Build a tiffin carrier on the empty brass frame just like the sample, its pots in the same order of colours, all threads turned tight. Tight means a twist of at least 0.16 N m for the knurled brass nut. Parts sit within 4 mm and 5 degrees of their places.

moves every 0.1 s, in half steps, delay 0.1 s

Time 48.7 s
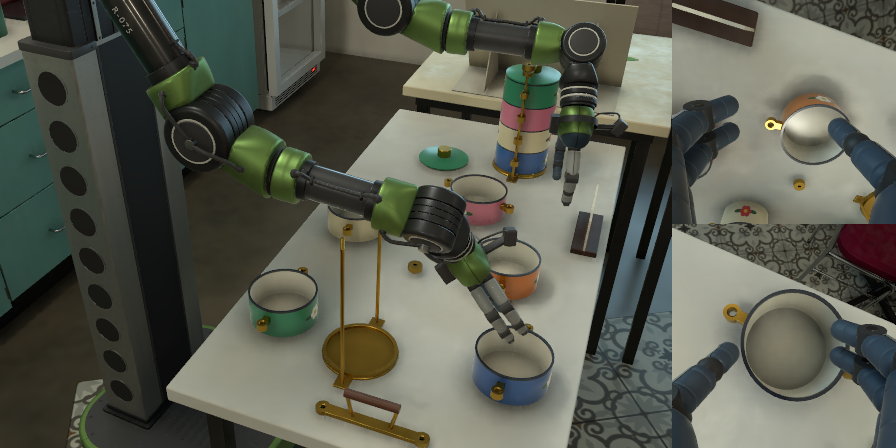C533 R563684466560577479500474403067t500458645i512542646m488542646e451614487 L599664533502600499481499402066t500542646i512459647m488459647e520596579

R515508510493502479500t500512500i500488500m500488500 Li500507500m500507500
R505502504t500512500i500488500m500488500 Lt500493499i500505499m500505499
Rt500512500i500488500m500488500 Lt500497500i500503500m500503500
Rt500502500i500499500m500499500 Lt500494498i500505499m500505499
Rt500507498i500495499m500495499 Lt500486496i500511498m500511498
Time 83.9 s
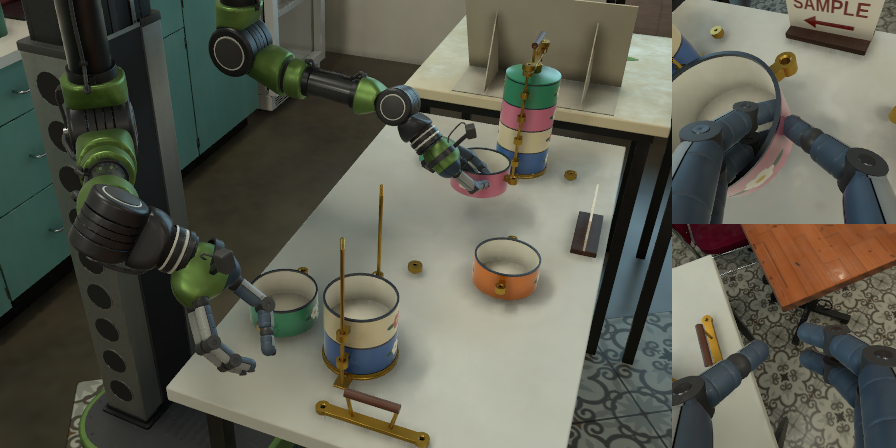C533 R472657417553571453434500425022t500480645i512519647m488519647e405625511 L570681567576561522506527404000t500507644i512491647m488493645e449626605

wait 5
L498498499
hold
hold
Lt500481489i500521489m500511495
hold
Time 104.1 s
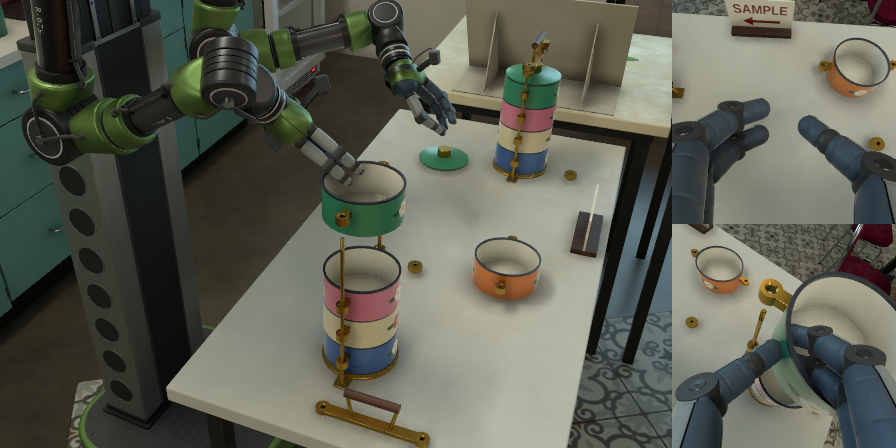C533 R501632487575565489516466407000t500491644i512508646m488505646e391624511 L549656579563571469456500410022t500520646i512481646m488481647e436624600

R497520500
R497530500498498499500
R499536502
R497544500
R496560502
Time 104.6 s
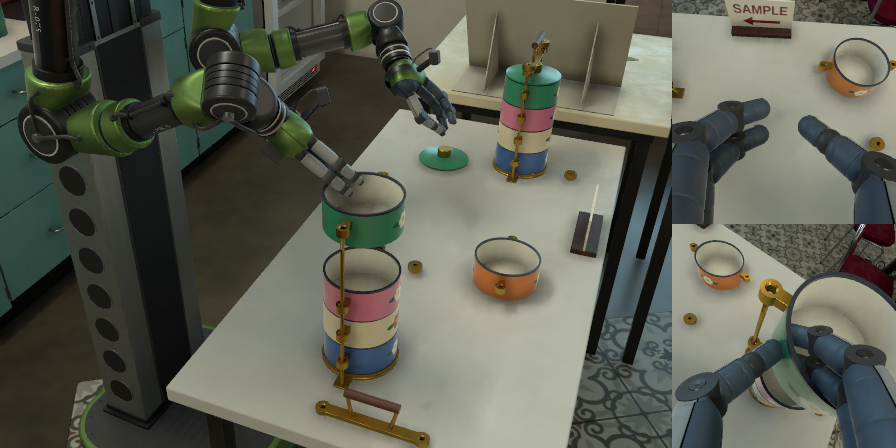C533 R502638487575565490517466407000t500491644i512508646m488505646e389624511 L549656579563571469456500410022t500520646i512481646m488481647e436624600

R496576502
R497584500
R497578500
R497558500
R499536502t500514493i500484492m500490495
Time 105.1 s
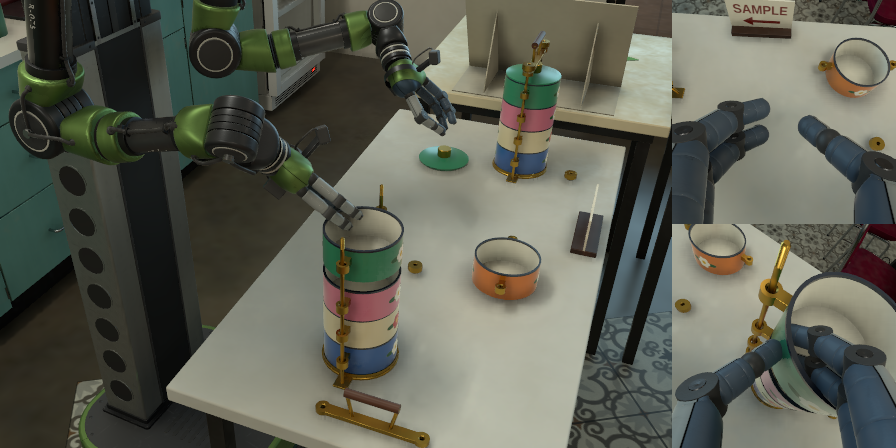C533 R501653487575565490517466407000t500491644i512508646m488505646e385623513 L549656579563571469456500410022t500520646i512481646m488481647e436624600

Rt500505498i500494498m500496499
Rt500499500i500501500m500501500
Rt500498500i500502500m500502500
R497498500t500497500i500503500m500503500
Rt500496500i500504500m500504500
Rt500490500i500509499m500511500
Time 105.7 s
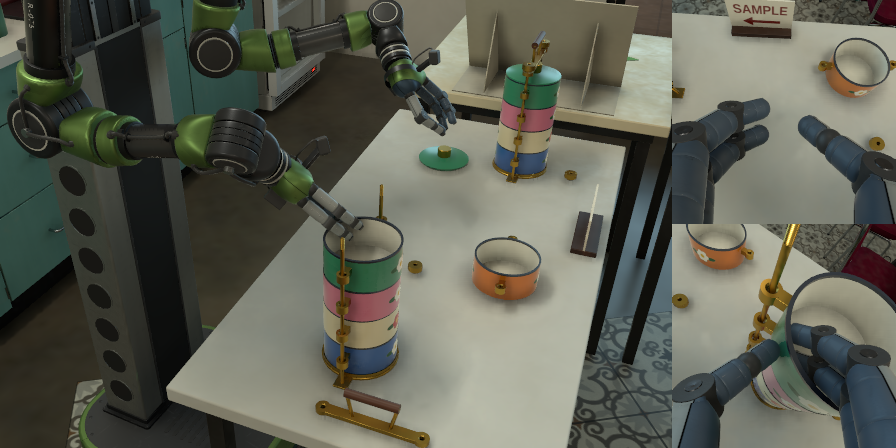C533 R501656488575565490517466408004t500488644i512511647m488508646e385623513 L549656579563571469456500410022t500520646i512481646m488481647e436624600

Rt500493501i500508500
Rm500508500
Ri500502500
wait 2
R497492500
R498484499
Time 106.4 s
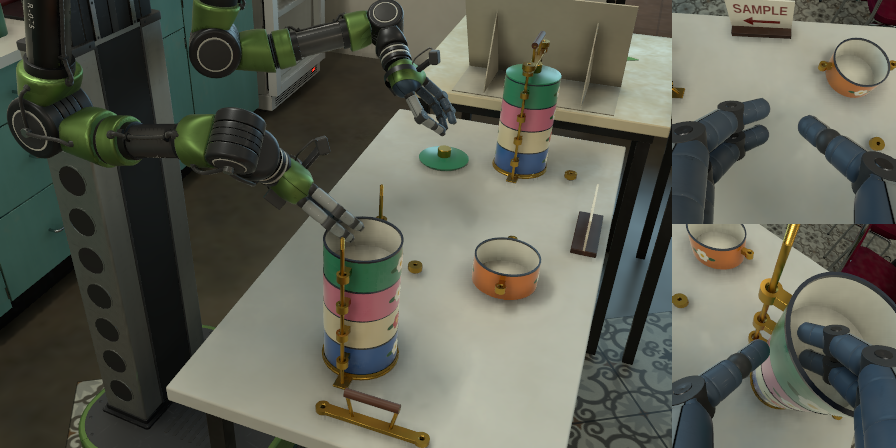C533 R501657488575565489517466408021t500480645i512519646m488518646e384622514 L549656579563571469456500410022t500520646i512481646m488481647e436624600

R498468499 L499500502
R499452494502502501500 L499502504500498500500t500504500i500496500m500496500
R500432480503504500500 L502506514500496503500t500512500i500488500m500488500
R503418464503508500500 L503512528501490506500
R505408438506514499500 L509522547500482510500t500508500
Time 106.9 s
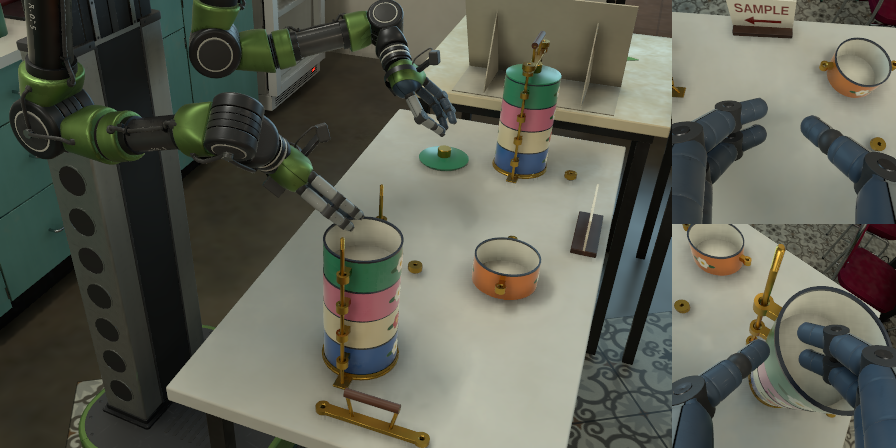C533 R501649486575565489516466407021t500480645i512519646m488518646e386623513 L549657579563571470457500410030t500524646i512477647m488477647e437624599

R507408417508520499500 L512532565500476513500
R510418396511528496500 L519542586501468518500
R513434386514532495500 L521552603503460522500
R514456381515536494500 L524558618503454525500
R517474381518538494500 L525562627502452527500
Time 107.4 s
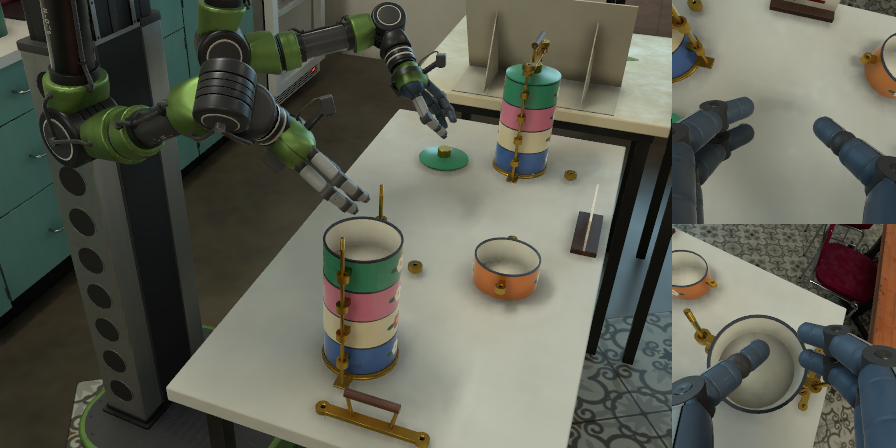C533 R503632469574565482501472404021t500480645i512519646m488518646e399625509 L552664594560578481474496403045t500532646i512469647m488469647e441625598

R516492383519540492500 L528564633502450527500
R513504383522542492500 L528566633503448528500
R508510382520540490500 L527564631503450528500
R502512380520538490500 L525560624502452527500
R499510385517532491500 L522552608503458522500
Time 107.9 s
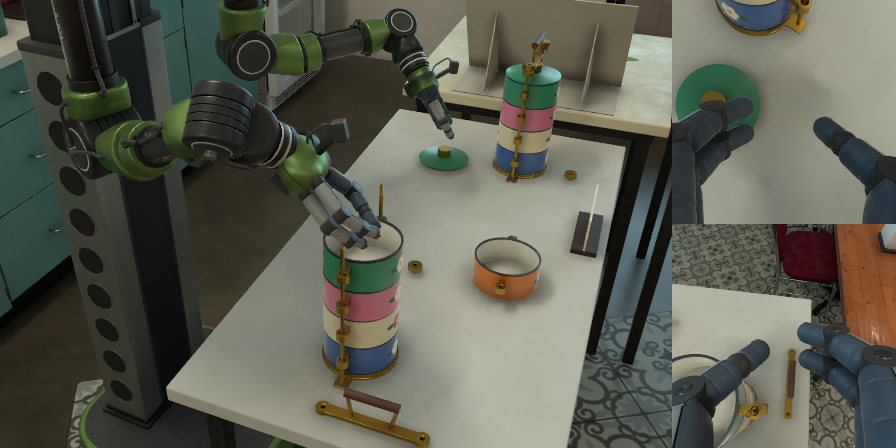C533 R507630444571565471473488405021t500480645i512519646m488518646e409626501 L558678621546589501511496401045t500532646i512469647m488469647e453626601

R494506397515528491500 L517542589504466518500
R493504421511520493500 L512528563503476512500
R492500445508514496500 L506518541501484508500
R493500469 L502508520
L501502508
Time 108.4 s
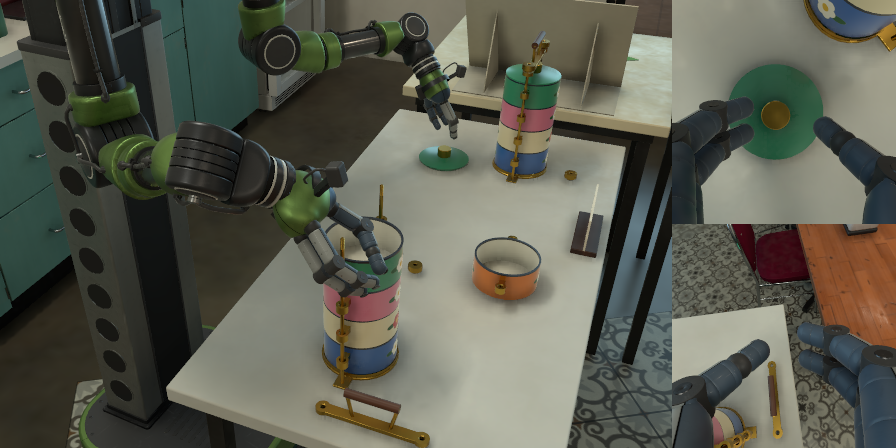C533 R507631423568564466455500411021t500480645i512519646m488518646e414625493 L561687639533594511534499406045t500532646i512469647m488469647e463625607

hold
hold
hold
L497508500
L496518499502500501500
L496536499
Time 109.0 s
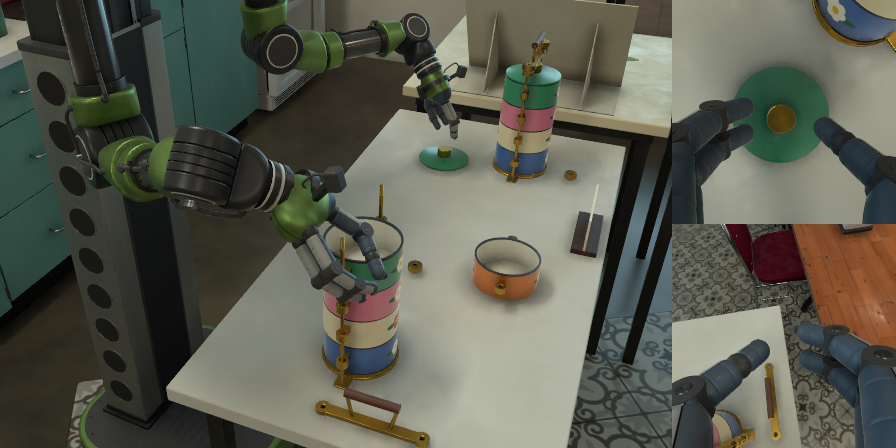C533 R506631422568565465454500411021t500480645i512519646m488518646e414625492 L562688641532594512535500406045t500532646i512469647m488469647e464625607

L496548499
L496556499
L497554500
L497542500
L497528500
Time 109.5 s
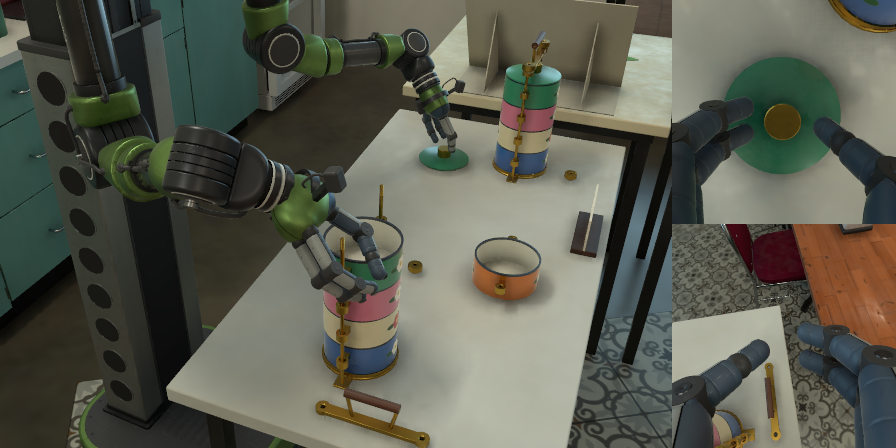C533 R507631422568565465454500411021t500480645i512519646m488518646e414625492 L561698640531594512535500406045t500532646i512469647m488469647e465625608

L497514500
hold
hold
Lt500496500i500504500m500504500
Lt500488500i500512500m500512500
Lt500494498i500504499m500505499
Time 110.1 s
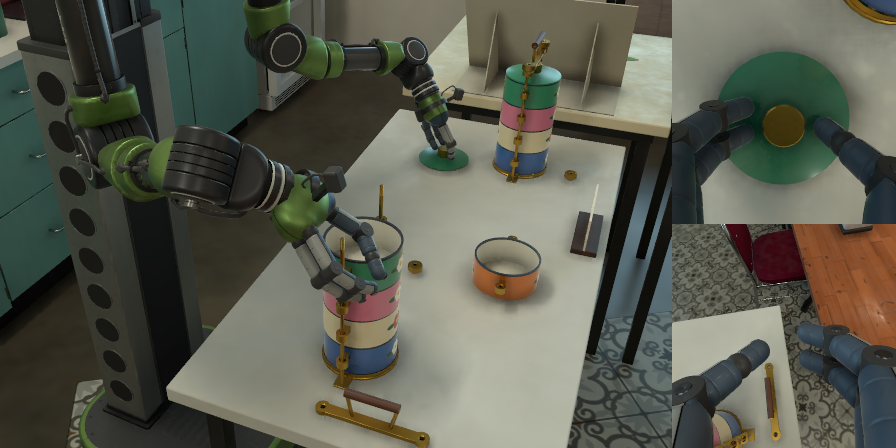C533 R506631422568565465454500411021t500480645i512519646m488518646e414625492 L561701640532594512535501406045t500531646i512469647m488470647e466625608

Lt500486495i500510497m500512497
Lt500480492i500514496m500517495
Lt500479492i500515495m500517495
Lt500484494i500513496m500514496
L499490502t500489497i500510498m500510498
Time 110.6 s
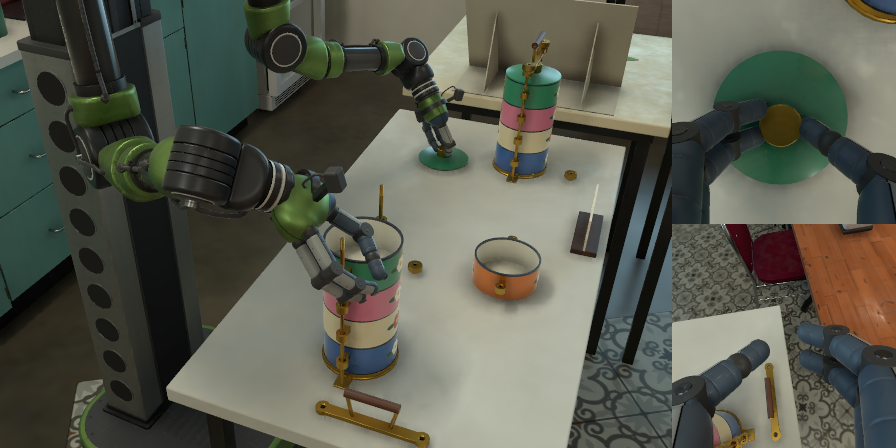C533 R507631422568565465454500411021t500480645i512519646m488518646e414625492 L561702640531594512535501406023t500519643i512479645m488479645e466625608

L499480502
L499458502
L500438500t500488496i500511497
L500434500
L498442499
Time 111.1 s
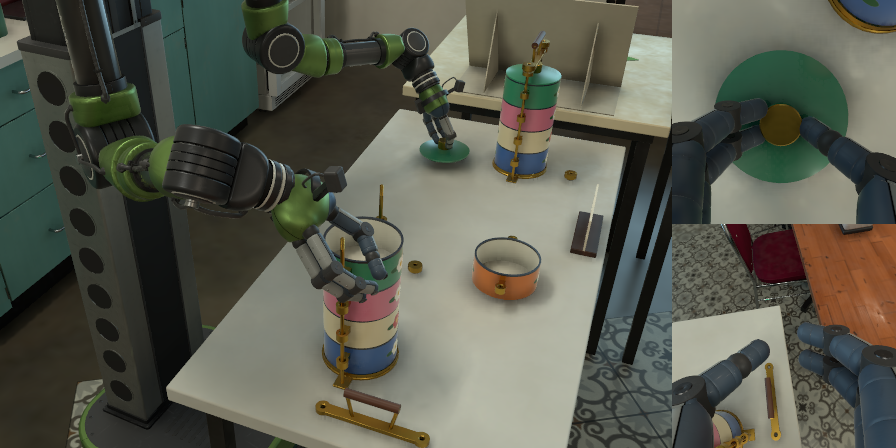C533 R507631422568565465454500411021t500480645i512519646m488518646e414625492 L561695640532594512535500406024t500520644i512479646m488479646e464625608

L497464500t500486495i500512496m500512496
Lt500485495i500513496m500513496
hold
hold
hold
R497498500
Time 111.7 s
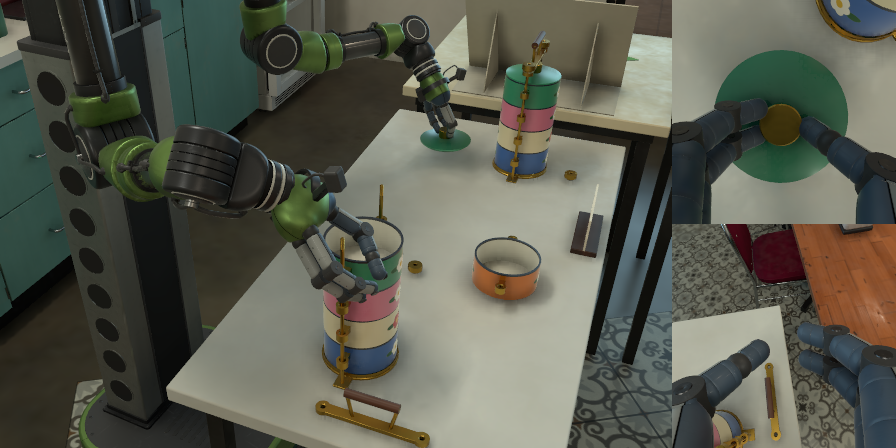C533 R507631422568565465454500411021t500480645i512519646m488518646e414625492 L561689640532594512535500406023t500520644i512479646m488479646e463625607

Lt500487495i500512496m500512496
L497496500t500487496m500511497
hold
hold
Lt500488496i500511497
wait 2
L495492491501504498500t500489496i500510497m500510497
L488484480501506498500
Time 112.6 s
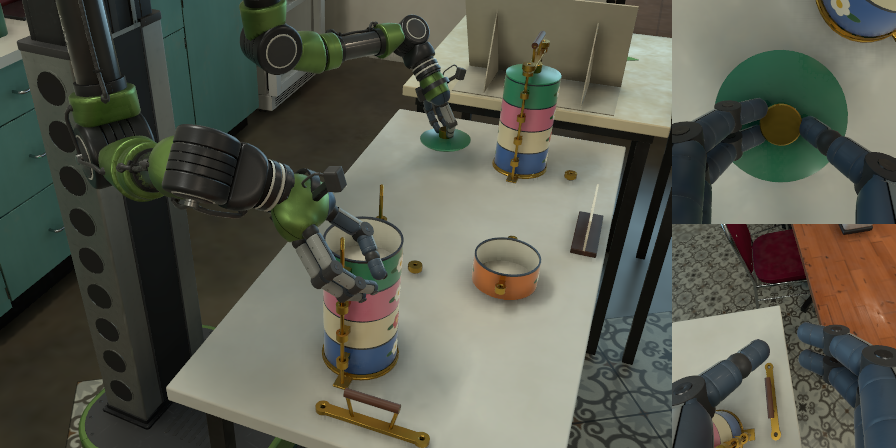C533 R506631422568565465454500411021t500480645i512519646m488518646e414625492 L561689641532594512535500406023t500520644i512479646m488479646e463625607

L480472461500512500500
L472460442500518500500
L460446421500524500500
L454436403500528500500
L447432393500530500500
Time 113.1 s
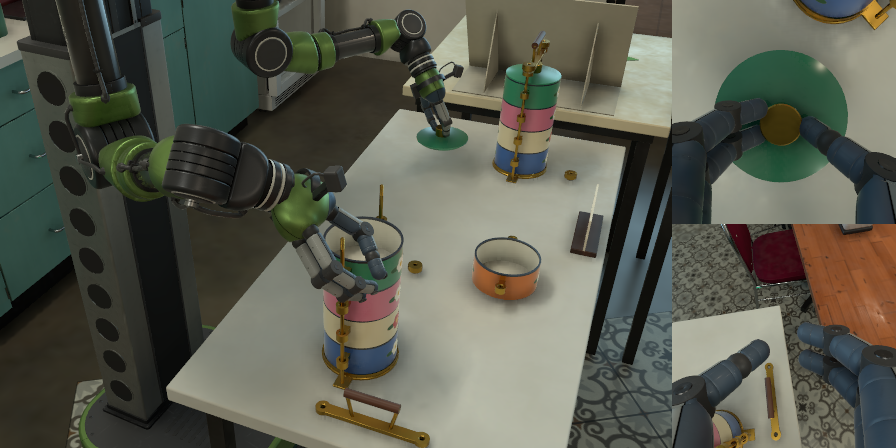C533 R507631422568565465454500411021t500480645i512519646m488518646e414625492 L557683632533594510526501403024t500520644i512479646m488479646e458626603

L446430387500532500500
L446432384500532500500
L447432383500532500500
L448432381499532502500
L450432382497532500500
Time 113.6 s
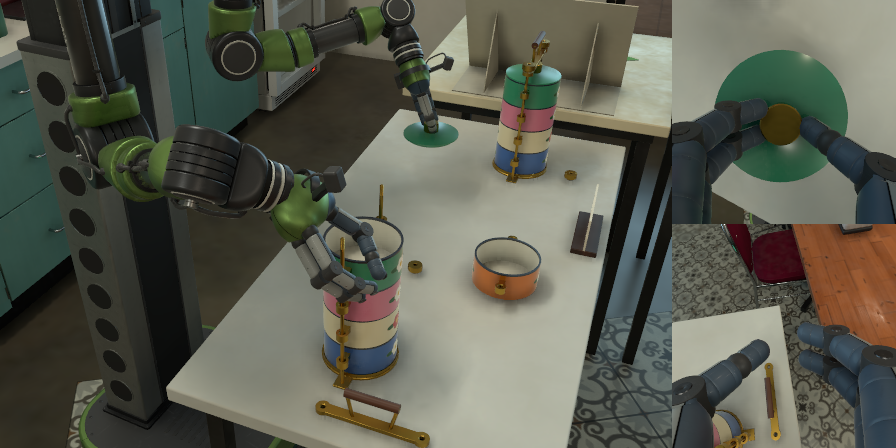C533 R506631422568565465454500411021t500480645i512519646m488518646e414625492 L547669608535594503504502400024t500520644i512479646m488479646e444625599

L451434381497532500500
L451434381498532499500
L452434379500532500500
L454434380500532500500
L457434380499532502500
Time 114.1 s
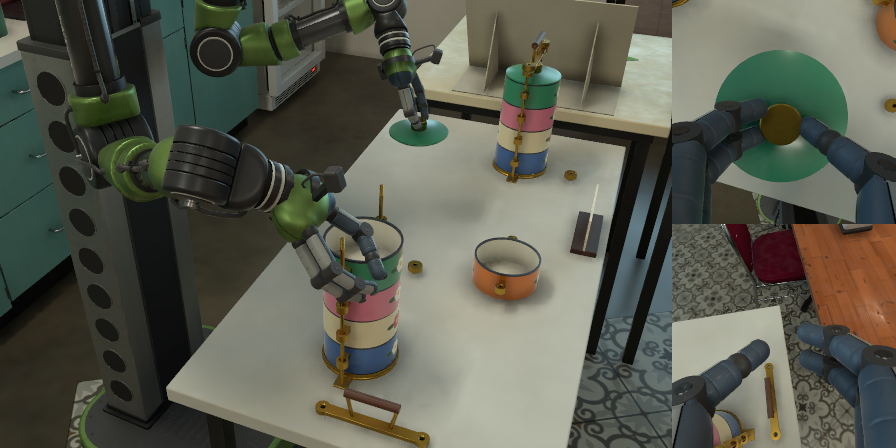C533 R506631422568565465454500411021t500480645i512519646m488518646e414625492 L537655582534594495481502402024t500520644i512479646m488479646e437624602

L458436378499532502500
L459436377499530502500
L459436374497530500500
L459436374497530500500
L460436372497532500500
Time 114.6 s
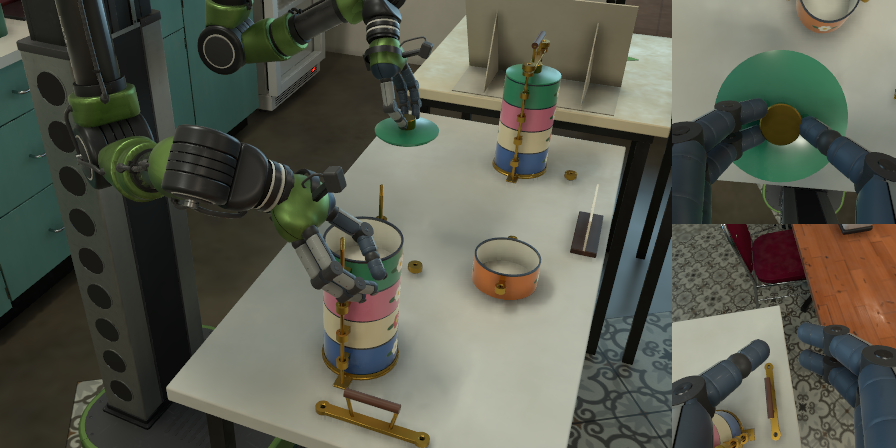C533 R506631422568565465454500411021t500480645i512519646m488518646e414625492 L528642556532594489460503408024t500520644i512479646m488479646e444625607

L462438374499534502500
L463440372499534502500
L464444370499534502500
L464446368499534502500
L462450366499536502500
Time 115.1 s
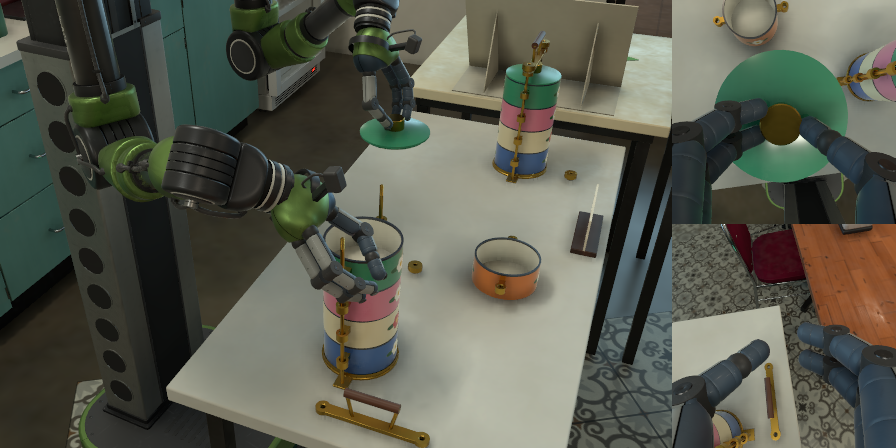C533 R506631422568565465454500411021t500480645i512519646m488518646e414625492 L520630529529594482440503420024t500520644i512479646m488479646e460626599

L462456366499536502500
L464466365499536502500
L464478365500536500500
L465494366500538500500
L466510372500538500500
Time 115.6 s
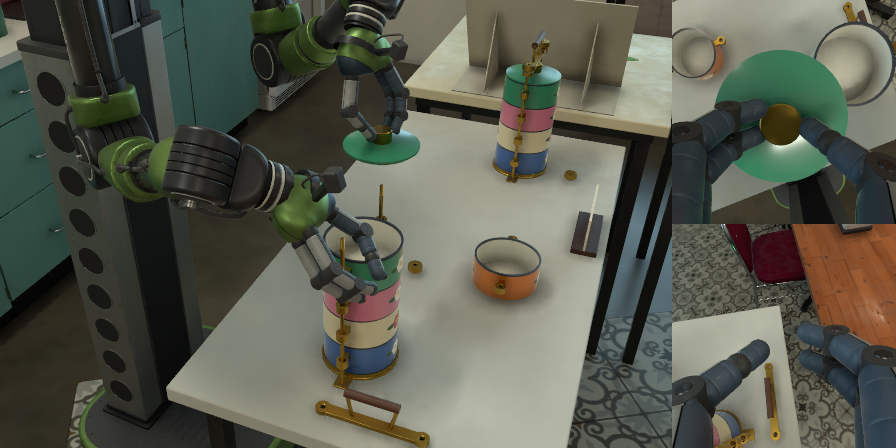C533 R506631421568565465454500411021t500480645i512519646m488518646e414625492 L513622501522594476421503438024t500520644i512479646m488479646e473621580

L470528385499534502500
L473542405499530502500
L480554431499524502500
L486560456497516500500
L493558477
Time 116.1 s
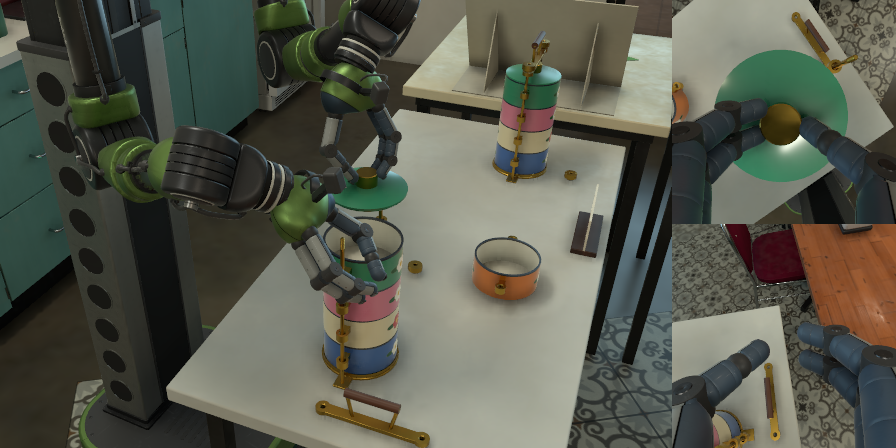C533 R506632421568565465454500411021t500480645i512519646m488518646e414625492 L507628477515595472409503459024t500520644i512479646m488479646e476616566

L498550493t500490497
L500536500
L499524504
L499512504
hold
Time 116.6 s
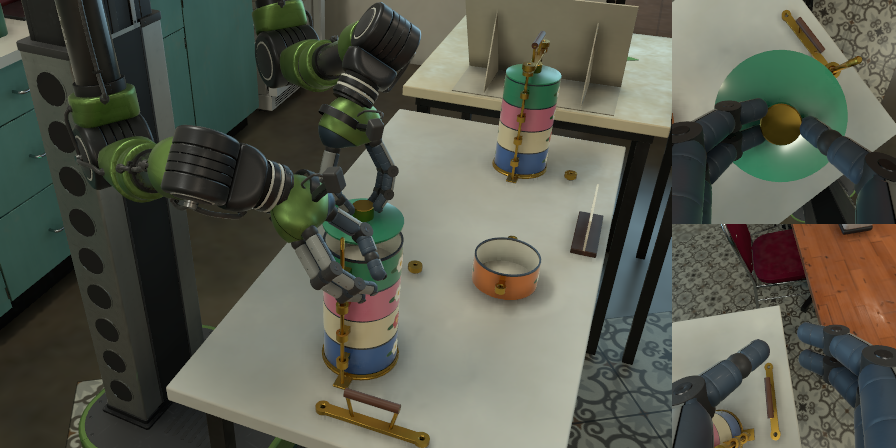C533 R506631421568565465454500411021t500480645i512519646m488518646e414625492 L506638474514594471408502462024t500520644i512479646m488479646e475617567

L499500502m500509497
hold
Lt500490497i500509497
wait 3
L499496504
hold
hold
L499498504
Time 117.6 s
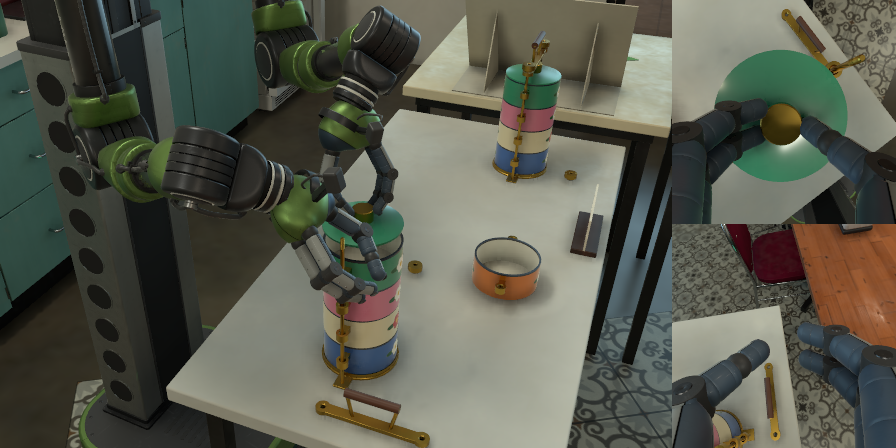C533 R506631421568565465454500411021t500480645i512519646m488518646e414625492 L506639474514594470408502462024t500520645i512479646m488479646e475617568

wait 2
L499504504500502500500
L500512503
L502522504500502503500
L502530504
L501528506
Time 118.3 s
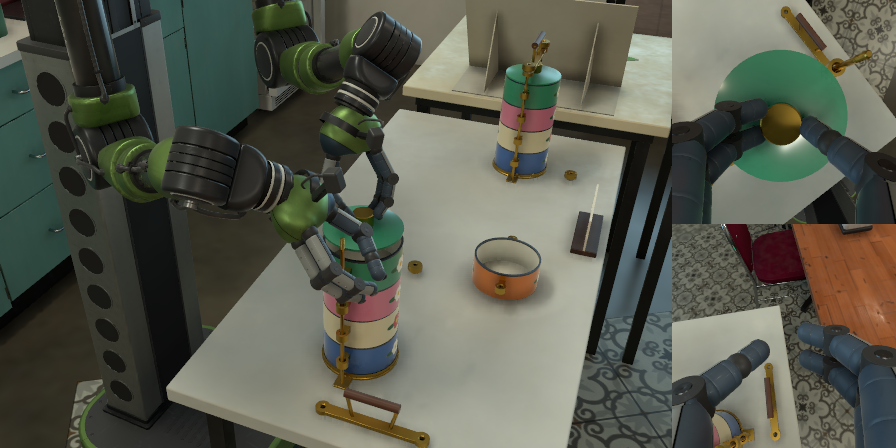C533 R506631421568565465454500411021t500480645i512519646m488518646e414625492 L506642474513595470407501463024t500520645i512479646m488480646e475617568

L499522504t500493498i500507498m500506498
Lt500497499i500502499m500502499
Lt500501500i500499500m500499500
Lt500502500i500498500m500498500
Lt500503500i500497500m500497500
Lt500504500i500496500m500496500
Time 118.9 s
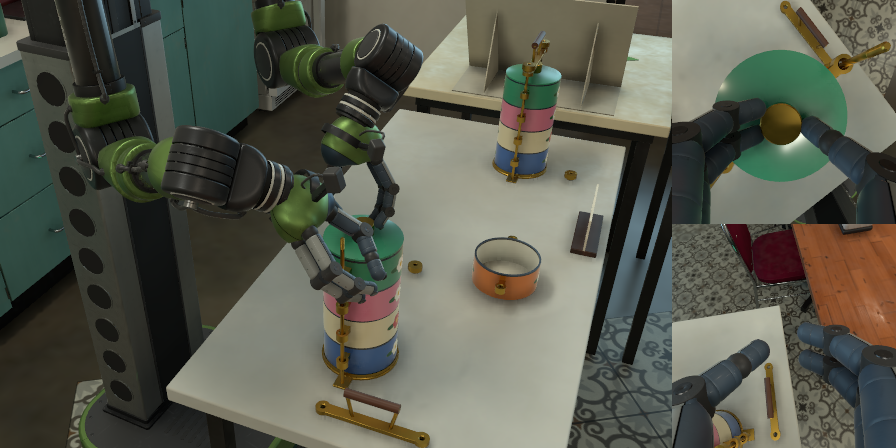C533 R506631421568565465454500411021t500480645i512519646m488518646e414625492 L506645474513595470407501463028t500522645i512477646m488477646e474618569

Lt500508500i500492500m500492500
Lt500508500
hold
hold
hold
hold
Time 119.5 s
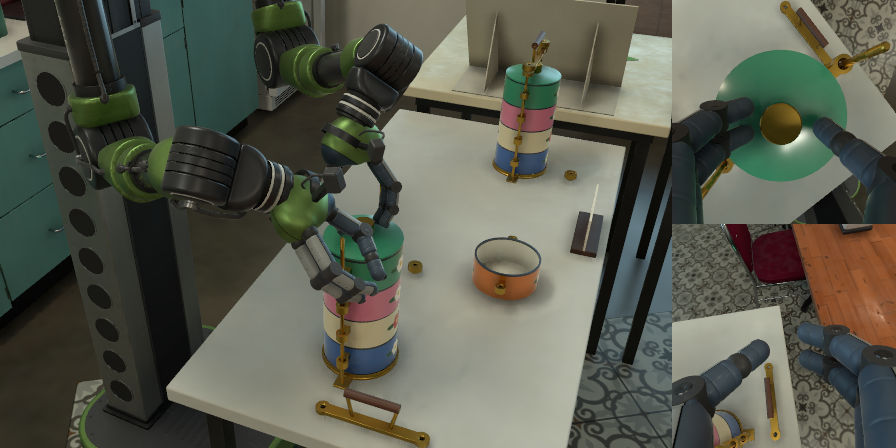C533 R506631421568565465454500411021t500480645i512519646m488518646e414625492 L506645474513595470407501463046t500532645i512469646m488469646e474618569

L499492502
L499484502
R499500504497498500500 L499472502
R498504503493496499500t500496500i500504500m500504500 L500462503
R495516506483488499500 L499454504
R494526508470478499500 L500454503
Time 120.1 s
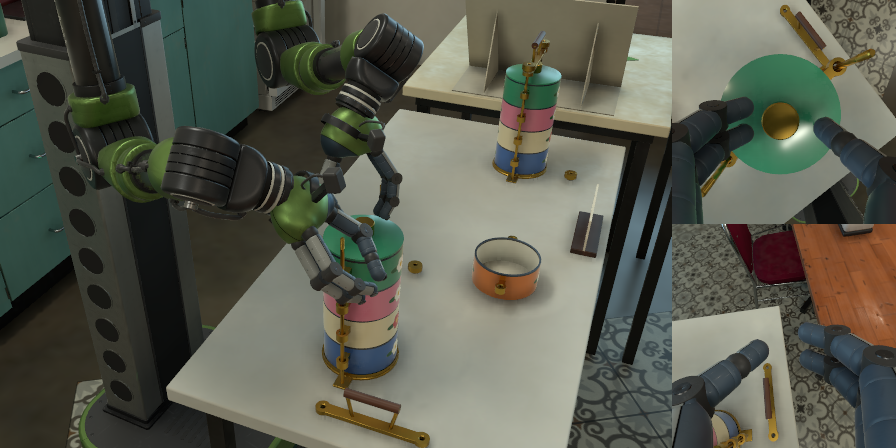C533 R506632421569564465455498411025t500478645i512520646m488520646e414625493 L506641474513595470407501463046t500532645i512469646m488469646e475617568

R491542511456466498500 L499460502
R490552513443456498500 L499470502
R489564514436446498500
R492568514431438497500
R493568512432432495500 L499496504
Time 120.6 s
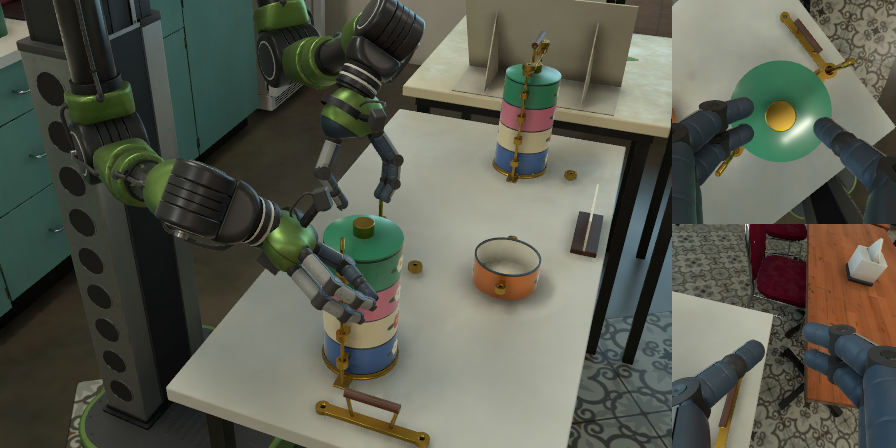C533 R505642423580550465481466408029t500476645i512523646m488522646e411626497 L506634474513595470407501463046t500532645i512469646m488469646e476616566

R495566513435430495500
R496564512437426496500
R496562512438426498500
R495560509441424497500
R495558509444422497500
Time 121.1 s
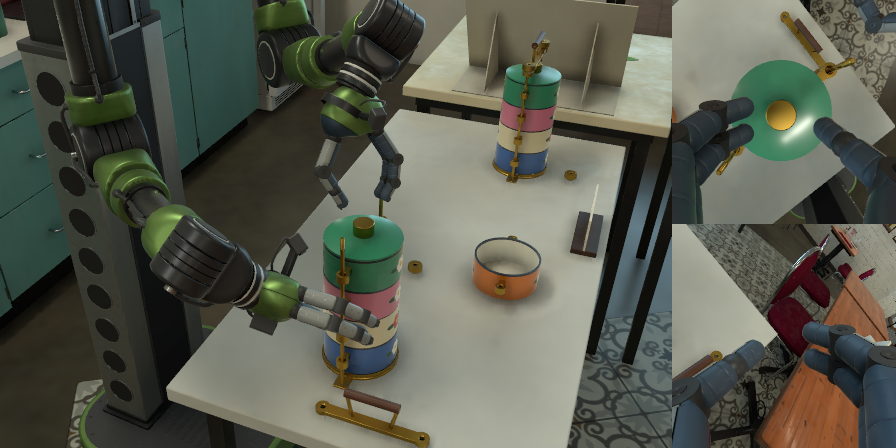C533 R504656426593535492522427435029t500476645i512523646m488522646e412625494 L506634474513595470407501463046t500532645i512469646m488469646e476616566

R497556508447420499500
R499554507449418501500
R498552506450416502500
R499550507453416501500
R498548506455414503500
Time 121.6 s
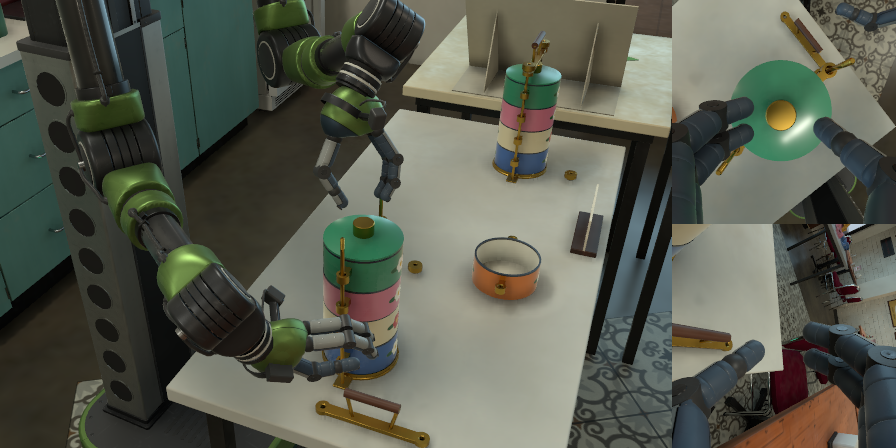C533 R504668427586538533544411487029t500476645i512523646m488522646e419623483 L506634474513595470407501463046t500532645i512469646m488469646e476616566

R498546506456414504500
R497544508459412506500
R498544509464414507500
R498540509468422508500
R498534509474432507500
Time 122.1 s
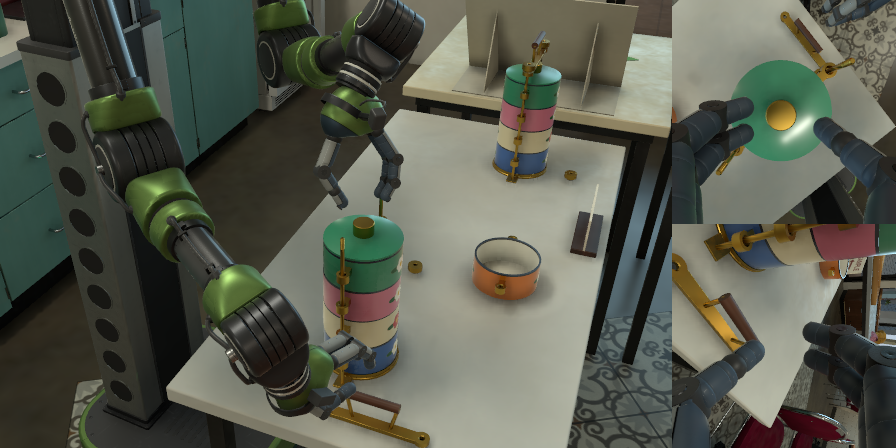C533 R503679429553555565537416540029t500476645i512523646m488522646e429617471 L506634474513595470407501463046t500532645i512469646m488469646e476616566

R497524508481450508500
R498516506488466506500
R499508504492482504500
hold
hold
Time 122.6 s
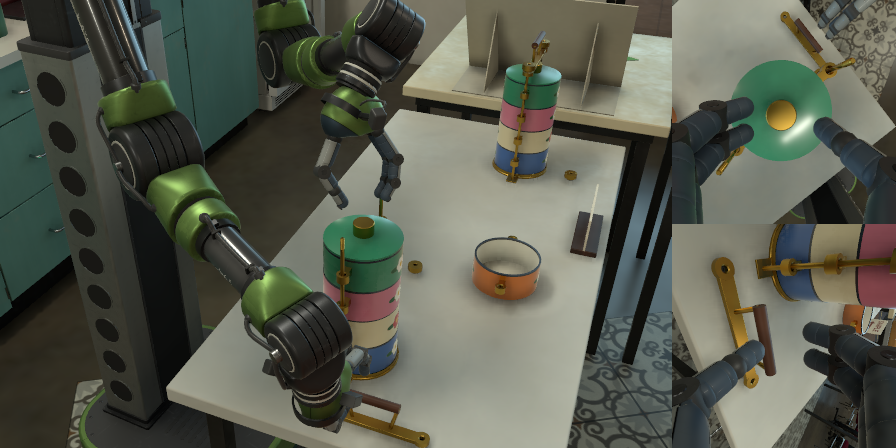C533 R502684430530564571525423559029t500476645i512523646m488522646e437613466 L506634474513595470407501463046t500532645i512469646m488469646e476616566

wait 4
R499496504
hold
hold
R500498503
hold
hold
R501506506
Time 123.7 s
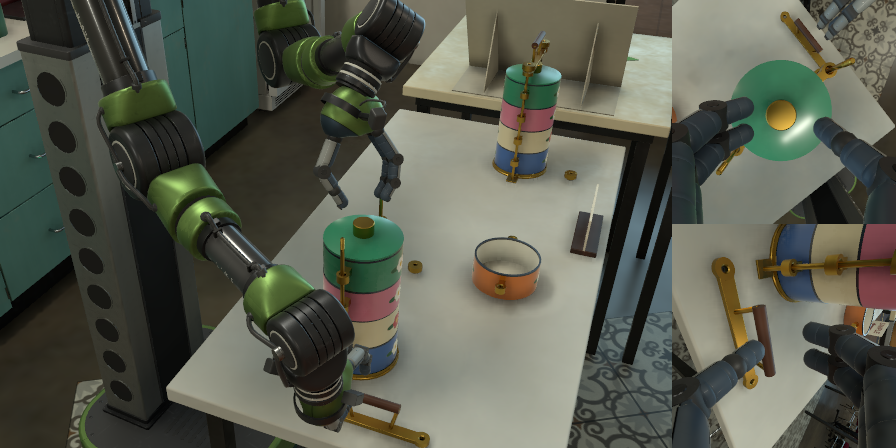C533 R502684430530564571525423559029t500476645i512523646m488522646e437613467 L506634474513595470407501463046t500532645i512469646m488469646e476616566

R503514510
R505530517
R508544522498498499500
R509552525
R509550525
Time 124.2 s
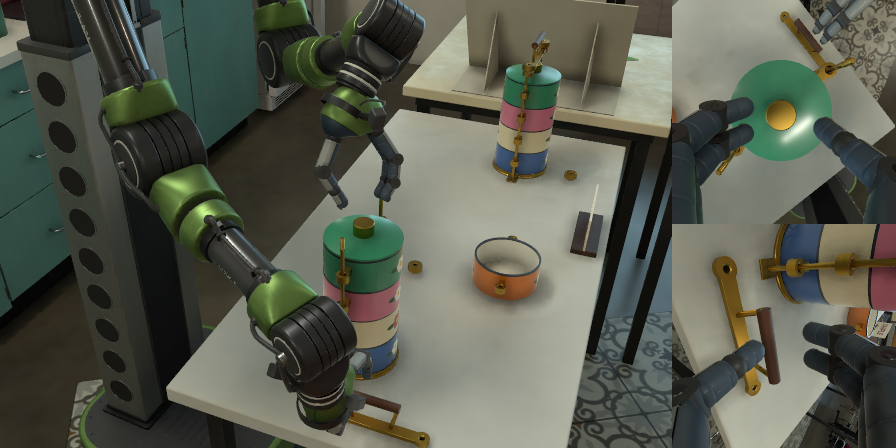C533 R503688432530564571525423559029t500476645i512523646m488522646e438613467 L506634474513595470407501463046t500532645i512469646m488469646e476616566

R507536521
R503524515
hold
R499504504
hold
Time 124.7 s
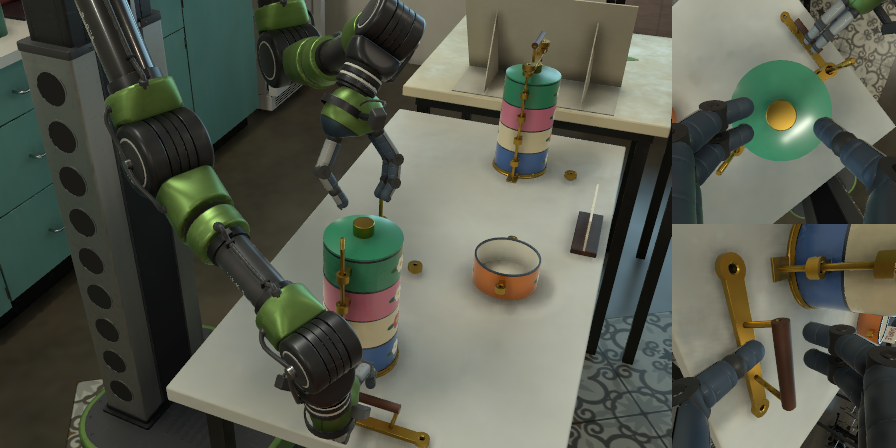C533 R505696436529564571524423559029t500476645i512523646m488522646e440612466 L506634474513595470407501463046t500532645i512469646m488469646e476616566

Rt500503500i500496500m500497500
Rt500511500i500488500m500489500
Rt500511500
Rt500502500i500498500m500498500
Rt500508496i500493497m500494497
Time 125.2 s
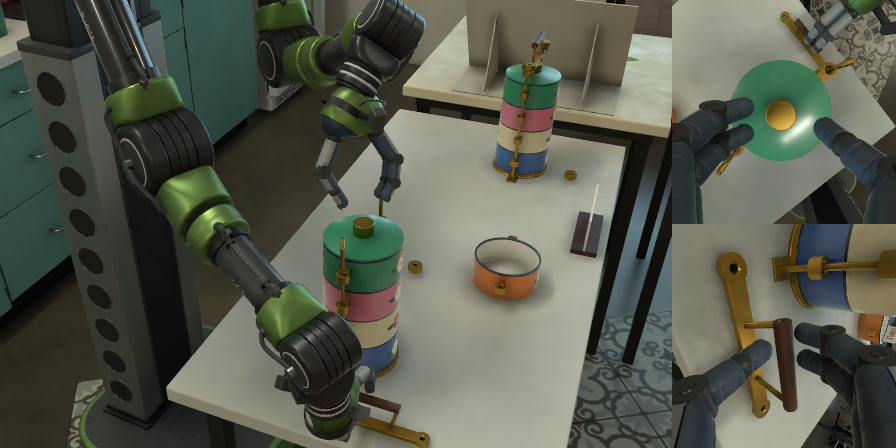C533 R505696436529564571524424560013t500484645i512515647m488515646e440612466 L506634474513595470407501463046t500532645i512469646m488469646e476616566

Rt500514493i500488495m500489495
Rt500519491i500484493m500485494
R499488502t500519491m500486494
R499474502i500485493m500486494
R498448503
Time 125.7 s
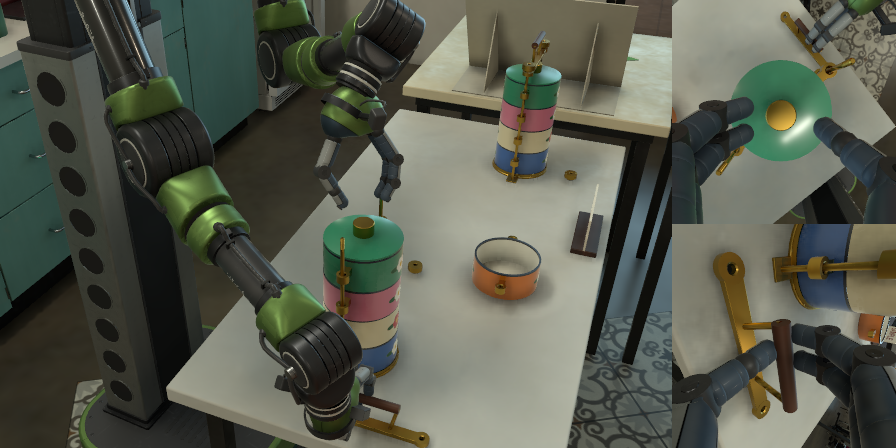C533 R505696436529564571524424560008t500487644i512512646m488512645e440612466 L506634474513595470407501463046t500532645i512469646m488469646e476616566

R499426504m500486494
R500420503
R500432503
R499456502
hold
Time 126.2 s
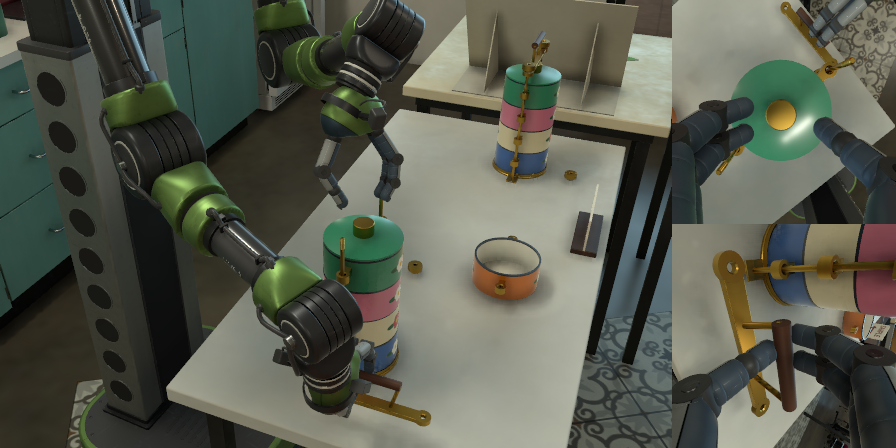C533 R505684436530565570525424560008t500487644i512512645m488512645e436615470 L506634474513595470407501463046t500532645i512469646m488469646e476616566

hold
hold
L507494511
L516488522500498500500
L530480543498494499500
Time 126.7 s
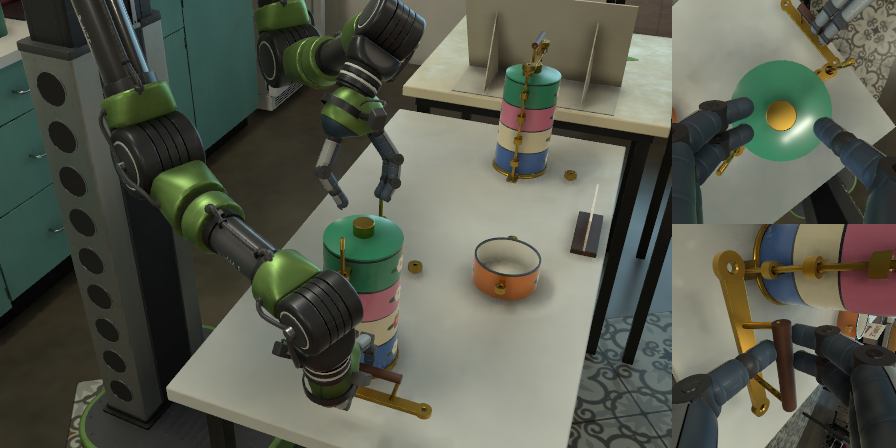C533 R505681436529564571525424560008t500487644i512512645m488512645e436615471 L506634475513595470407501463046t500532645i512469646m488469646e476616566

L542474563497488498500
L553470592495484496500
L558470614495480496500
L555478634494476495500
L546486645492472494500
